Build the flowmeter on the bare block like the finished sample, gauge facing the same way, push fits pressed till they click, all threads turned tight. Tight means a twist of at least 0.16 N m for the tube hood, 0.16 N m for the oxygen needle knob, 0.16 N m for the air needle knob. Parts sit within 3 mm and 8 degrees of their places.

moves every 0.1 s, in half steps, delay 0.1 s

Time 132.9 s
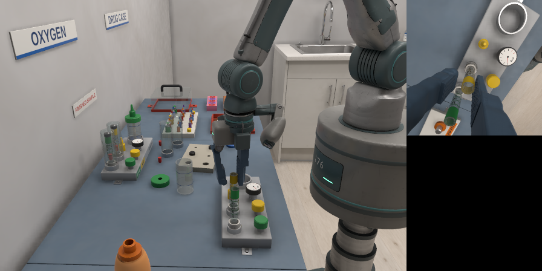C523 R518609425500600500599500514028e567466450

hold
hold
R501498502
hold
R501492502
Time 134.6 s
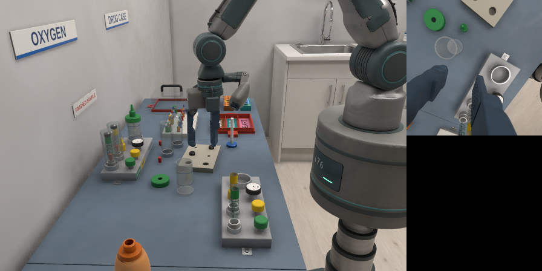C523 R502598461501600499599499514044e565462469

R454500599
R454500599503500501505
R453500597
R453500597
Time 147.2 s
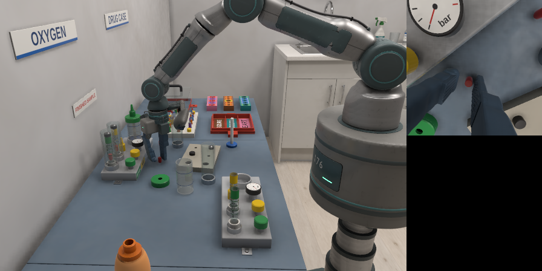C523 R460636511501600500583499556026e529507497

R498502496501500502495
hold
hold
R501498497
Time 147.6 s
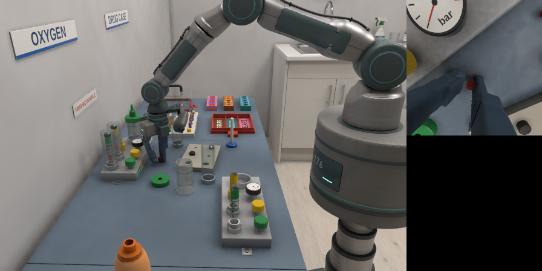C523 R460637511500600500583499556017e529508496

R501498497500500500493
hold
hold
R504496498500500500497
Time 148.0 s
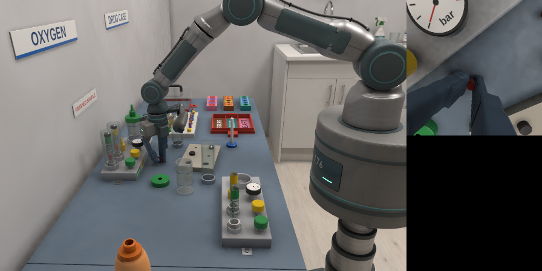C523 R459638511501600500583499556011e528509496

hold
hold
R502498499
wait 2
R505462496
R509426490
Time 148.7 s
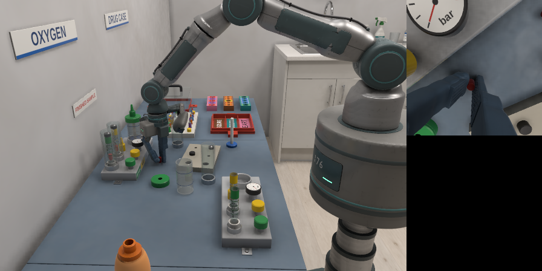C523 R460638511501600500583499556010e528509496

R517402473
R528402455
R535410436500500500500
R543422424
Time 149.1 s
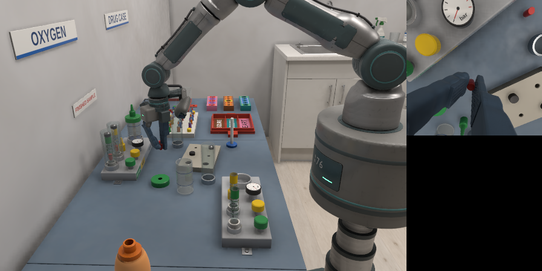C523 R463621506500600500583500556010e535495493

R551438412
R553446407
R556456403
R556464403
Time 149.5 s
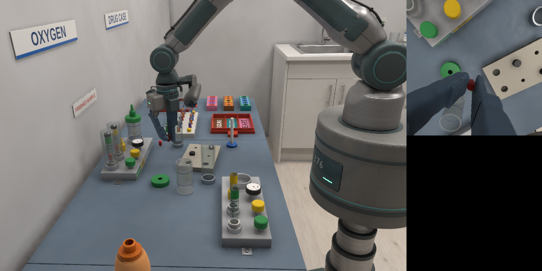C523 R472607488500600501583500556010e545480483

R557470401
R558474398
R558478398
R559482400499498498500
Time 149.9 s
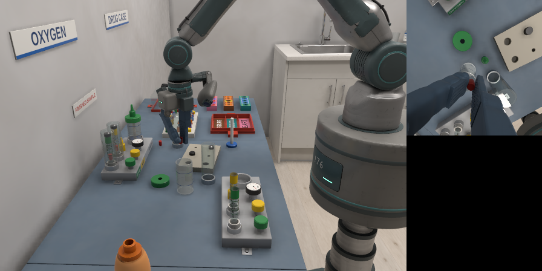C523 R484601468500600501583500556010e553471472

R559484400
R558486398
R560488397
R560492397
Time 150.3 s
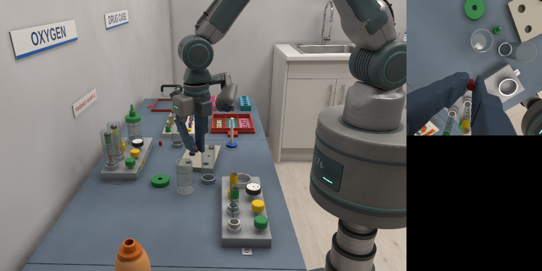C523 R496598447500600501582499557010e561466462

R560494397
R556494399498498501500
R556496403
R551498412
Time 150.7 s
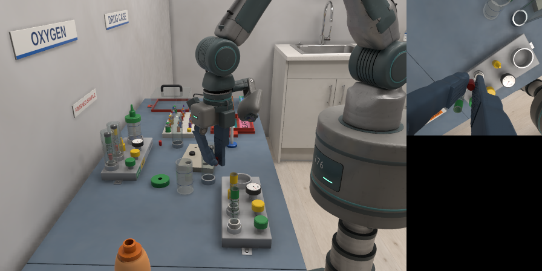C523 R508596425500600501582500557010e568464453

R540506432
R526512454
R513510479
R504502494
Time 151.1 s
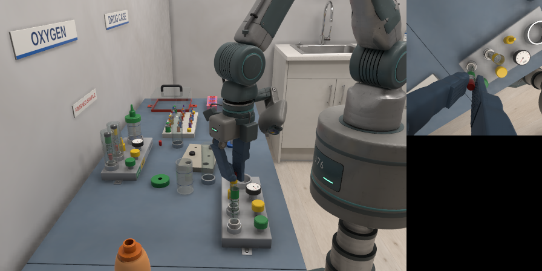C523 R516598410500600501582500558010e572464445

hold
hold
hold
R502498504
hold
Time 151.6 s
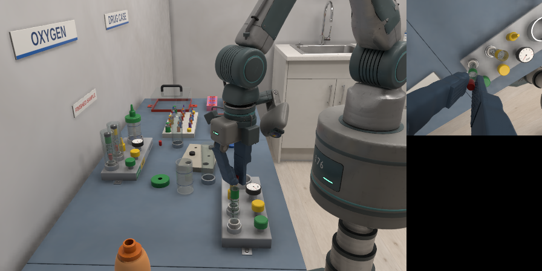C523 R517598409500600500582500558010e571465445

R500498504
hold
hold
hold
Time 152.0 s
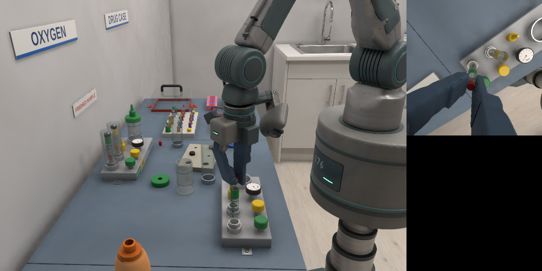C523 R516599409500600500582500558010e571465445

R503500503
R502504504
R502508505
R501508506
R501508506
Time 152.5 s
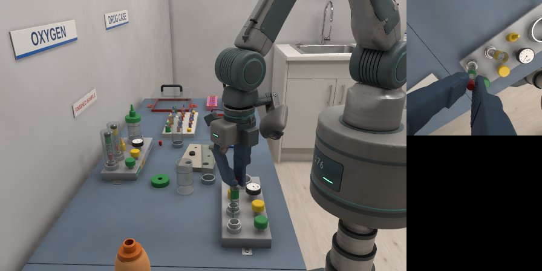C523 R517600410500600500582500558010e571465445

R502508504
R503510503
R503506501
hold
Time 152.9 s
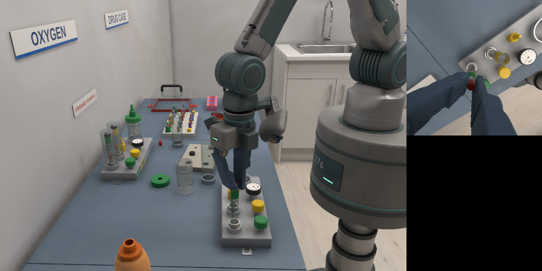C523 R517602410500600500582500558010e570466444

hold
R501498502
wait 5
R502498504500500500510
hold
hold
hold
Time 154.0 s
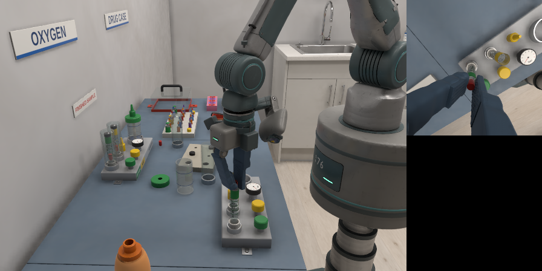C523 R516602410500600500582500558016e569466444

hold
R503496503
R506494504
hold
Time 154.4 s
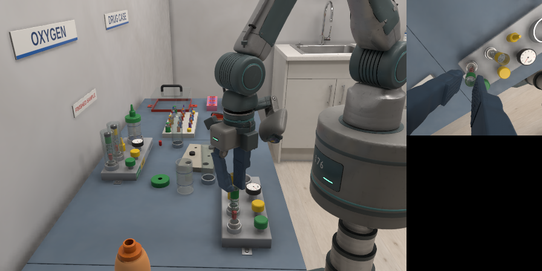C523 R517602410500600500582500558020e569466444

hold
R501498502
hold
R500492509
R498476520
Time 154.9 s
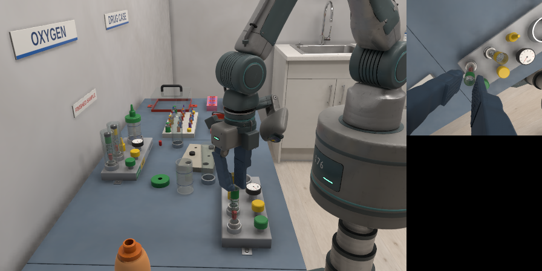C523 R517602410500600500582500558020e570466444

R492468543501500497500
R485474570503502497500
R477486593502502495504
R475492607504502494500
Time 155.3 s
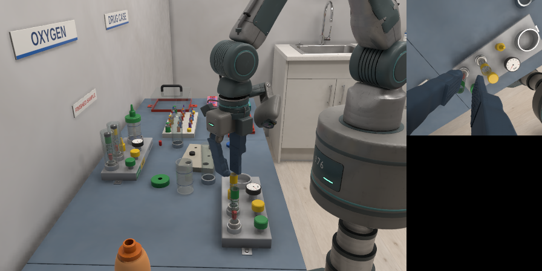C523 R514597421502600501582498557020e571463450

R475494612505500496506
R475496612505500496500
R475498613505502496503
R475500612507502495500
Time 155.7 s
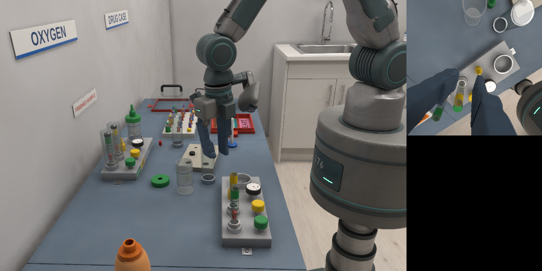C523 R509596444506600503582494556029e568462460

R476500611507500495500
R474500610505500496500
R475504612505502496505
R476508609507502495500
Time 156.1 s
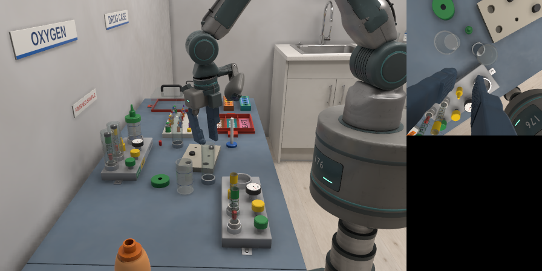C523 R503597467510599505582489556033e563464470

R475512607507500495500
R475516607505500496500
R475524607505502496500
R476530604507502495500
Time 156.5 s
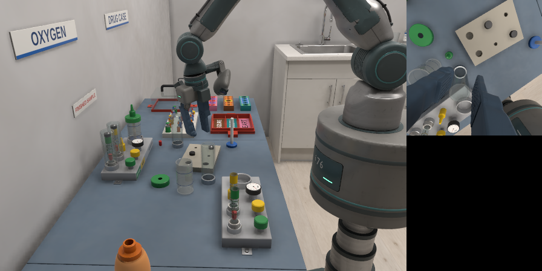C523 R497600490514599508582484554034e557468480

R477540597507500495500
R479554592505500496500
R482568580
R486582563504500498500
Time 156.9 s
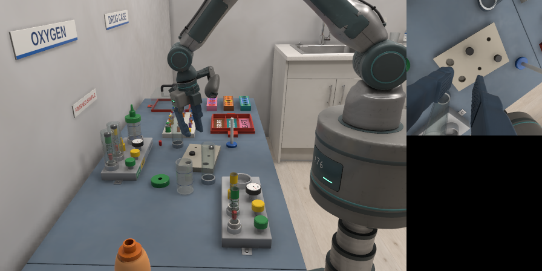C523 R493610511518598510582480553034e548477490

R492582541
R495570519
R498546505
R502522499503500501500
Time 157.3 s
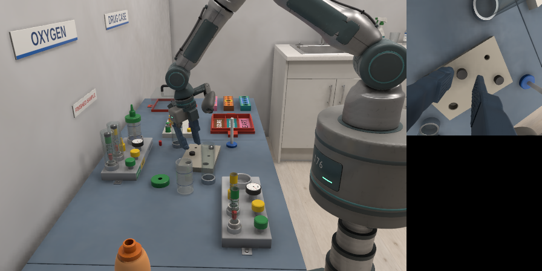C523 R490626519519598511582478553034e539489497

hold
hold
hold
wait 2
R502496495
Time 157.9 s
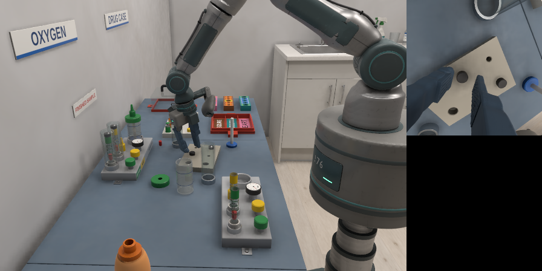C523 R490628519519598512582478553034e538491497

hold
R503498497
R504498498
hold
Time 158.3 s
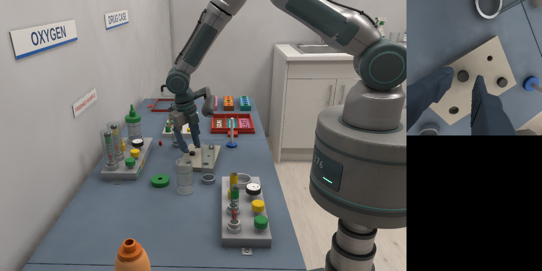C523 R490628518519598512582478553034e538491496

R502498499500500500497
R502508499
R501520497500500500494
R500524496
R498518496501500502496
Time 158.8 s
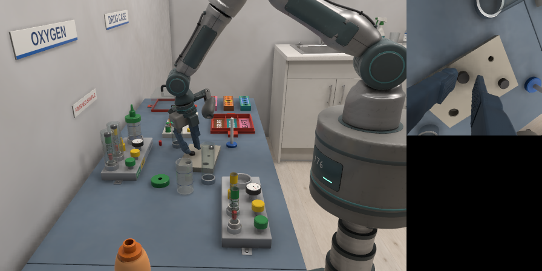C523 R491630518519598512582478553028e537493497

R498512496
R498506496500500500496
R498502496
hold
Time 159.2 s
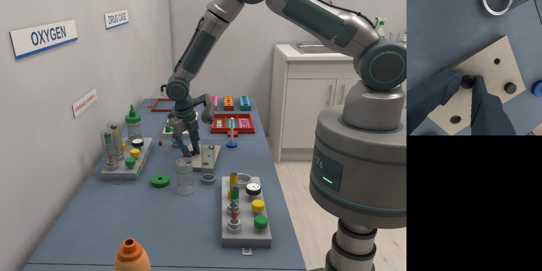C523 R490633517519598512582478553020e535495497

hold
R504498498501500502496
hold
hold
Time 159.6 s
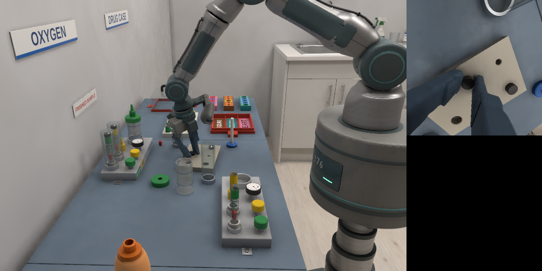C523 R489634517518598512582478553019e535496496

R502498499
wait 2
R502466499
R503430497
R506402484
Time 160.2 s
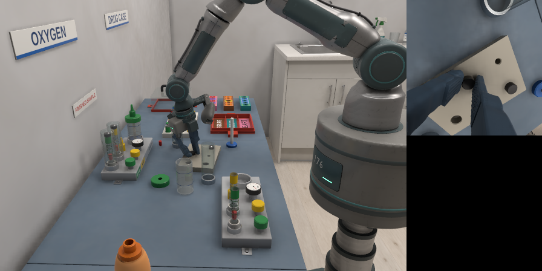C523 R490632517518598512582478553019e536494496

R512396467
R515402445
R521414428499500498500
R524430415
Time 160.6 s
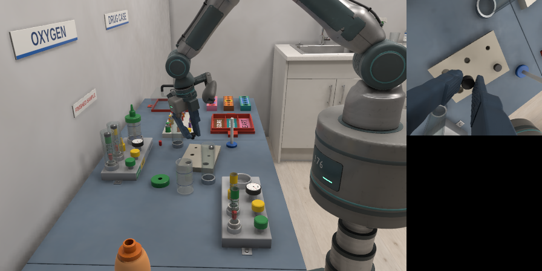C523 R491611511517598512582479553020e546480491

R526442406
R529454398499502498500
R531464392
R531474392
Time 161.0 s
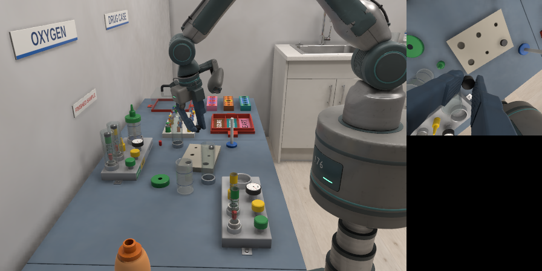C523 R496599492518598512582478552019e554471480

R531480391
R531484391
R533490390498502501500
R532494388
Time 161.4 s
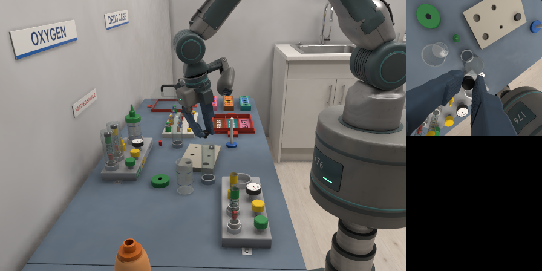C523 R502595469518597513582478552019e559466470

R532496388
R531498391499502498500
R531500391
R530500389
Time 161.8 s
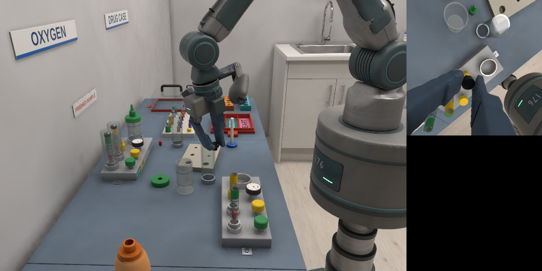C523 R509594446518598512583478551019e563465459

R531500391
R530502393
R527504401497502499500
R522508421
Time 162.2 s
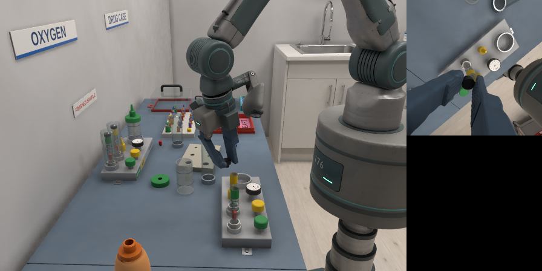C523 R515594423519597513583478551019e565467448

R515510445
R508506473
hold
hold
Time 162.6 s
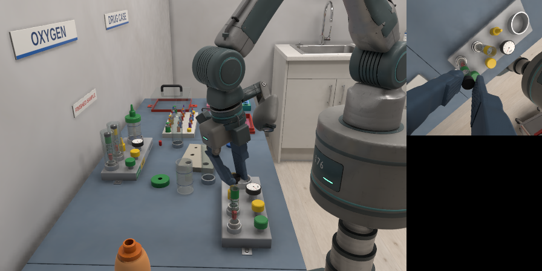C523 R518596410519597512583478550019e566470441

R502498504
hold
hold
R502498505
R501498506
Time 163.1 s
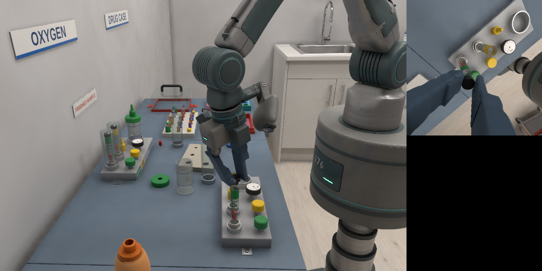C523 R518596410519597511583478550019e566470441

hold
hold
hold
hold
R502502504
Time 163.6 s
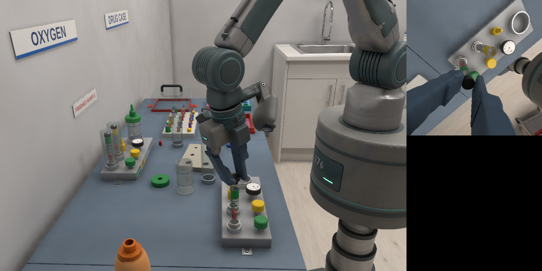C523 R518596410519597511583478550019e565470441

R502508504
R502510504
R500510504
R500508504
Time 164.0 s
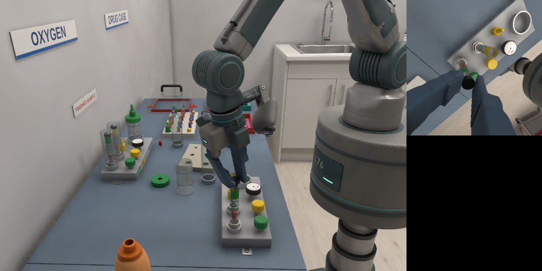C523 R518598411519597511583478550019e565470441

R502508504
R503508501
R503510501
R501510502
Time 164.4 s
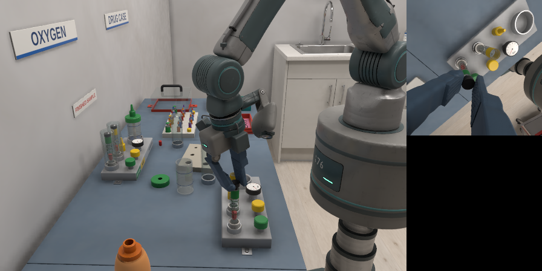C523 R518601411519597511583478550019e564472441

R501506502
R501502502
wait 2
R501498502500500500511
hold
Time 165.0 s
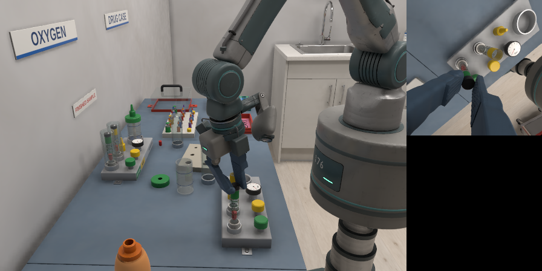C523 R518602411519598511583478550019e563472440

hold
hold
R503496503
R504494505
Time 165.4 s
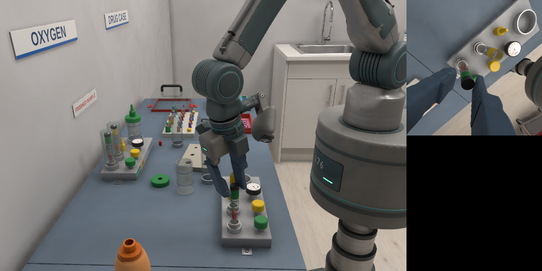C523 R518602411519597511583478550030e563473440

R504494505
R504496505
hold
hold
